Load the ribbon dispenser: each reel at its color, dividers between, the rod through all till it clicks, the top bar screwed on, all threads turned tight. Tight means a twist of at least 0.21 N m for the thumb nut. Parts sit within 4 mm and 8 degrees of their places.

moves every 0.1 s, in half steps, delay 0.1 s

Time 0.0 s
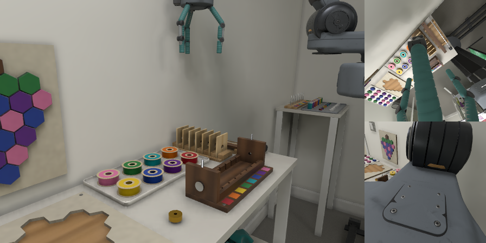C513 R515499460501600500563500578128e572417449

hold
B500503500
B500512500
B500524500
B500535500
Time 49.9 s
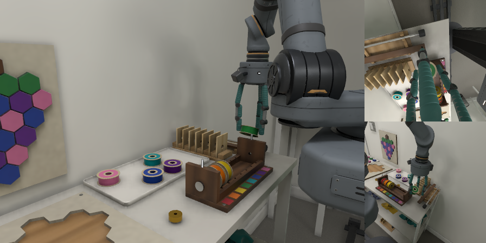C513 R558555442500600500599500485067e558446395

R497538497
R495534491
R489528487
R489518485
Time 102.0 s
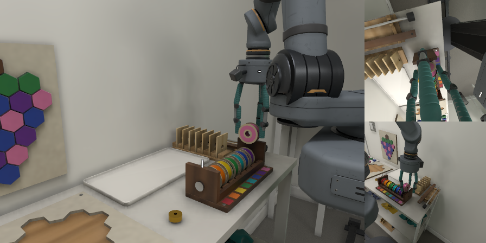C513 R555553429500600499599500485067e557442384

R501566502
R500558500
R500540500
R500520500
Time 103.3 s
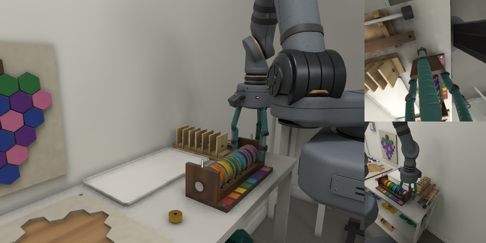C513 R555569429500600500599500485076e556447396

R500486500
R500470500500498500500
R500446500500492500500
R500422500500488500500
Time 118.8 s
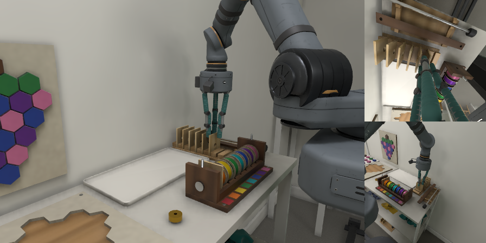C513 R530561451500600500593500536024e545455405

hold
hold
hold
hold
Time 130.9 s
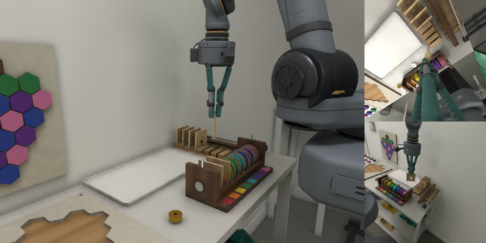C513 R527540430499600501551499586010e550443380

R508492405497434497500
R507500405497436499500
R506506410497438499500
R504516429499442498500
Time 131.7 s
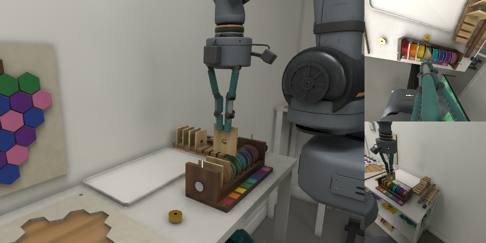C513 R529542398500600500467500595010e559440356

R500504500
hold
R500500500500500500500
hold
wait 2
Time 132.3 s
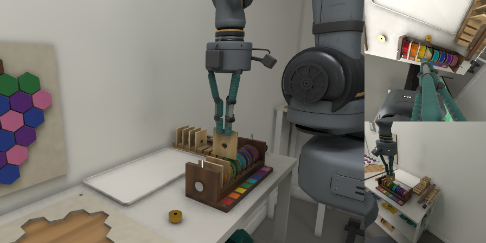C513 R529544397500600500464500593010e559440356

R500502500
R500506500
R500514500501500497500
R500524500
R500536500
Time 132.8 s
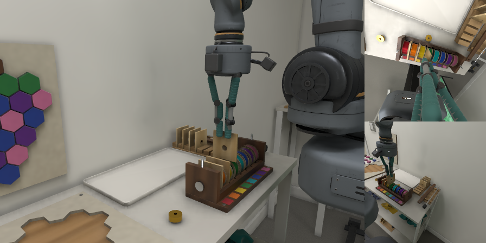C513 R529546397501600500464500593010e558440357

R500544500
R500538500
R500526500
R500516500
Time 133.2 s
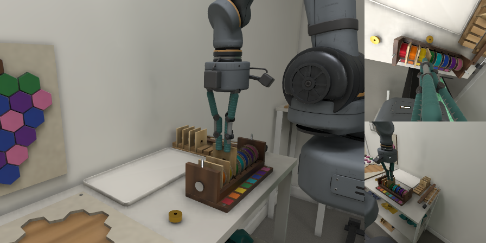C513 R529555397501600500464500593010e555441362

R500510500
R500504500
hold
hold
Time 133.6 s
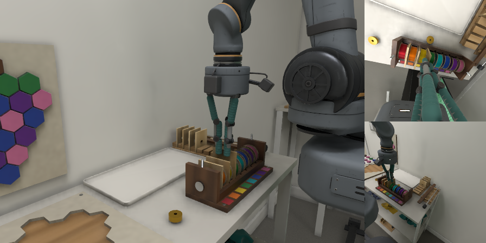C513 R529557397501600500464500593010e553441364

R500506500e497506497
R500514500
R502518499
R501518502
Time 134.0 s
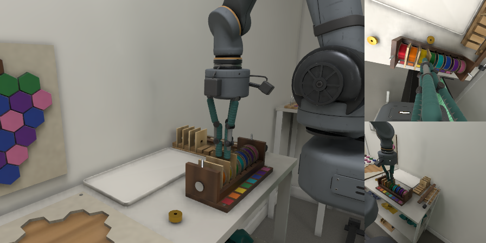C513 R529559397501600500464500593010e553442364

hold
R500502500
hold
hold
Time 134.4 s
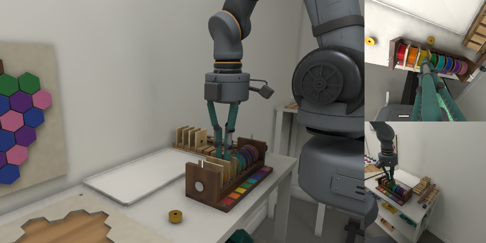C513 R530560397501600500464500593010e552443365

R500502500500498500514
hold
hold
hold
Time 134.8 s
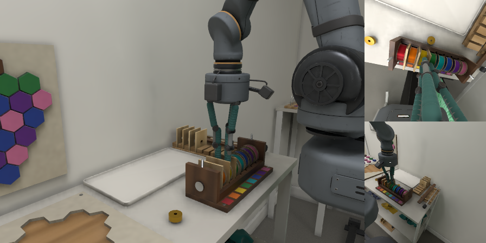C513 R530561397501600500463500593018e552443366

hold
hold
R498500501
R498498501
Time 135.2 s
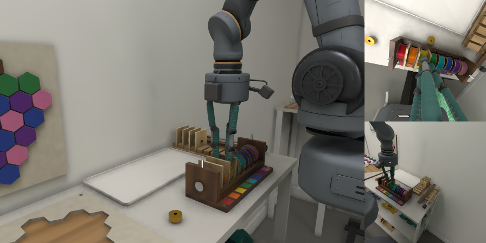C513 R530561397501600500463500593024e552443365

R500486500500504500500
R500468500500510500500
R501444504500524500500
R501422508500540500500
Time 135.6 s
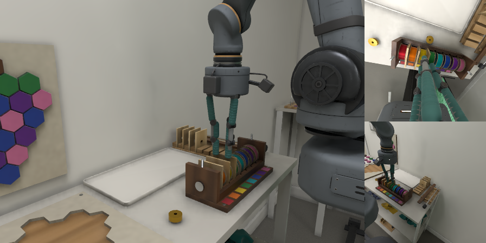C513 R529557397501600501466500594024e553442363

R496422527498552501500
R490440554498560501500
R485464583500564500500
R484486604500566500500
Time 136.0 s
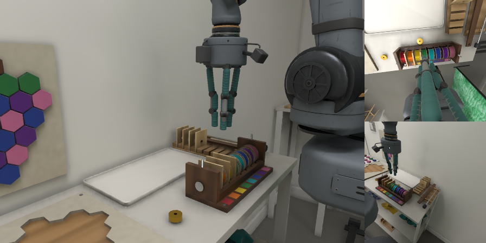C513 R528541403500600500503500600024e557440360

R483504615498566501500
R483516619501566502500
R482530618503566501500e465534598
R482542611503566501500
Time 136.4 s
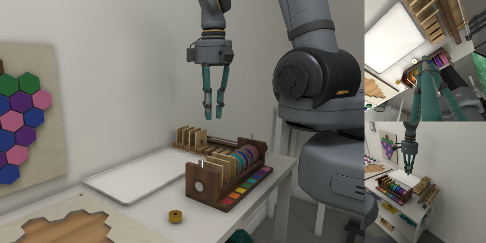C513 R524542431501600499556500583024e549444380

R484548604503564501500
R483548602503560503500
R486540585503550503500
R492528558503534503500
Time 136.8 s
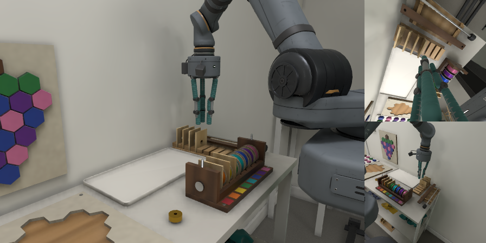C513 R520552453501600499587500548024e542453402

R494516534503520501500
R498506513503508501500
R499502503
R500500500
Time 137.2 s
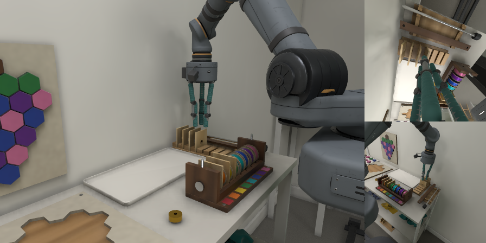C513 R520555459500600499593500537024e540458410

hold
hold
hold
hold
R500508500
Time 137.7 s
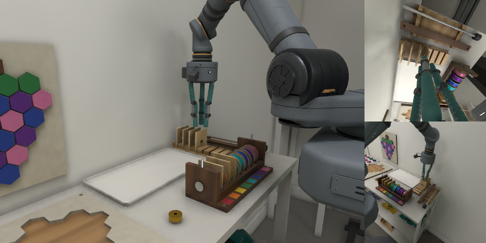C513 R520554459500600500593500537024e540457410

R500516500
R498522501
R498526501
R500524500
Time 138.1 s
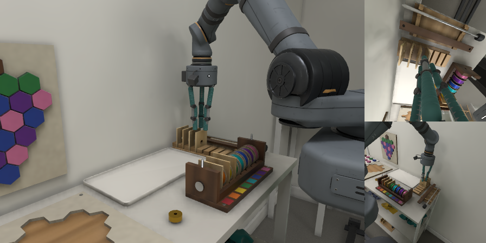C513 R519558459500600500593500537024e540459410

R501516502
R500508500
hold
hold
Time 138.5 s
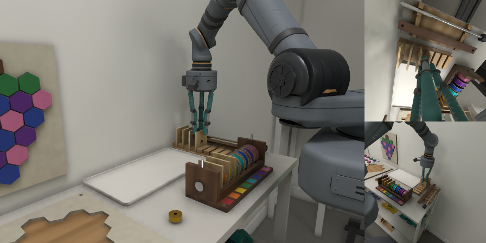C513 R519561460500600500593500537024e539460412

hold
R500500500500500500482
hold
hold
hold
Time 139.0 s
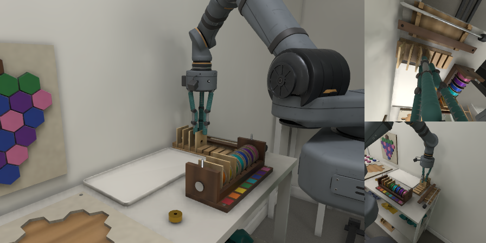C513 R519561460500600500593500537017e539460411

hold
hold
hold
hold
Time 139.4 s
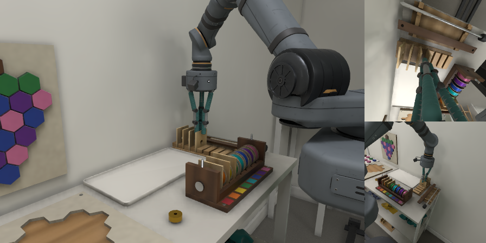C513 R519561460500600500593500537010e539460411

hold
R500498500
R500492500
R502482499
R504468492500494500500
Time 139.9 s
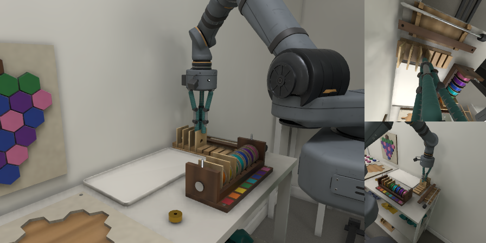C513 R519561459500600500593500537010e539460411

R506452479500482500500
R511446456500468500500
R517448436499454498500
R519450424499444498500
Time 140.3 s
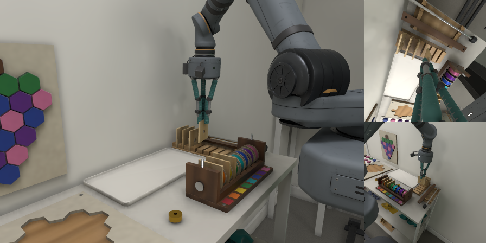C513 R521551455499600501587500549010e542454404

R522454419497438499500
R523460417497436499500
R522468413497436497500
R523478410499436496500
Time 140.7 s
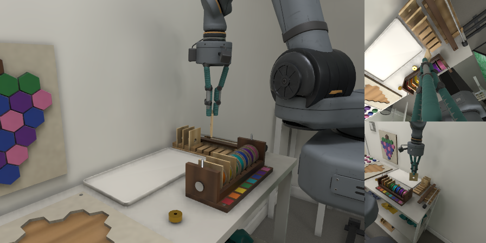C513 R526540435499600501551500586010e548445387

R524488408499434498500
R524496408497434499500
R525502410497436497500
R520510422499440496500
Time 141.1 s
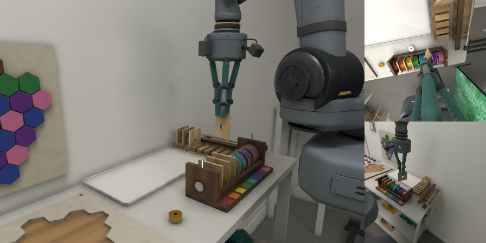C513 R531538415499600501504499600010e555441368

R514522441499446498500
R509528463497458499500
R505526484497472499500
R501518496499484498500
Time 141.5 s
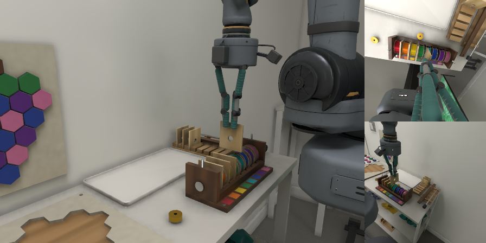C513 R534542404500600500468500595010e559440358

R499508498500494500500
hold
hold
hold
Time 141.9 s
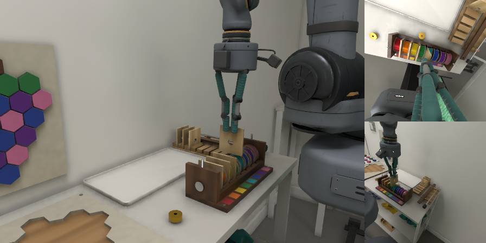C513 R534544403500600500464500593010e558440359

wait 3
R500502500
R500506500
R500514500
R500524500
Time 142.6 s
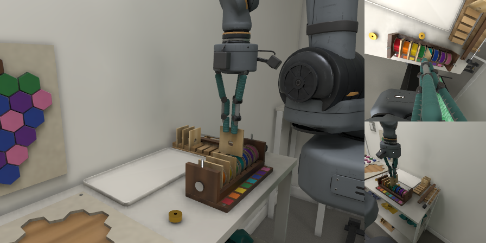C513 R534545403500600500464500593010e558440359

R500536500
R500544500
R500538500
R500526500
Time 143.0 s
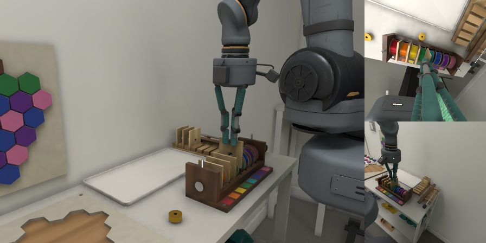C513 R534553403500600500464500593010e556441364

R500516500
R500510500
hold
hold
